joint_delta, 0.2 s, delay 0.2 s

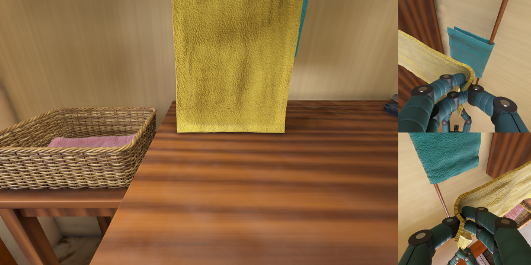R joints 91 86 -34 114 -89 50 38, 585 -164 1157, 68 59 -44, -53 -1 -84, 0, tips 0 -6 146, 12 4 146, -12 5 147. L joints 110 69 -48 114 -107 57 59, 581 35 1179, 68 -60 -43, 53 0 85, 0, tips 0 2 145, 12 -7 147, -12 5 142. Torso joints 396. Base. Head 0 24. Camera 190 0 957, 91 0 -41, 0 -100 0

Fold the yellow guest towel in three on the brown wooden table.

R502461478458478507485500t500526484i500480489m500478488 L486477486458491490477500t500477485i500523488m500508495
